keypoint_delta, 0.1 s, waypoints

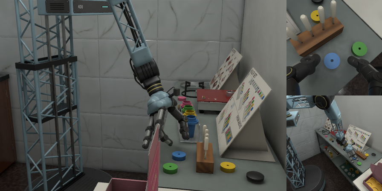R 122 446 1047, 39 78 -48, -75 -3 -66, 59, tips 0 -42 176, 30 123 159, 0 40 178, -30 123 159. Camera 527, 0 27 96, 100 0 0

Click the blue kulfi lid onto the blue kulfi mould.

R500516498503501505496501498t500500500i500502498m500500500r500502498
